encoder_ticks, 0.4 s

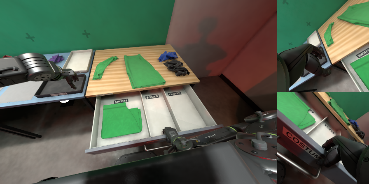R joints 37 67 -115 142 -24 -78 106, 230 -205 101, 1 0 -100, 100 0 1, 28, tips 13 18 104, 18 61 106, 4 57 104, -10 61 102, -23 63 92. L joints 130 59 -134 120 66 -57 72, 518 258 366, 0 0 -100, -100 -9 0, 45, tips 12 -11 105, 18 -68 105, 3 -68 105, -11 -69 102, -23 -71 92. Torso joints 692. Base. Head -10 52. Camera 127 -13 725, 61 -11 -79, -17 -98 0
2466,2812,740,3660,1773,1160,3251,28,13,18,104,18,61,106,4,57,104,-10,61,102,-23,63,92,3530,2715,518,3408,2803,1404,2872,45,12,-11,105,18,-68,105,3,-68,105,-11,-69,102,-23,-71,92,692,0,0,2048,1934,2639

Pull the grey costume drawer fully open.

2466,2810,740,3656,1776,1163,3253,60,13,3,104,18,76,106,4,76,105,-10,76,102,-23,77,91,3530,2714,518,3407,2803,1404,2872,45,13,-11,105,18,-68,105,3,-69,105,-11,-69,102,-23,-71,92,692,0,0,2048,1935,2639
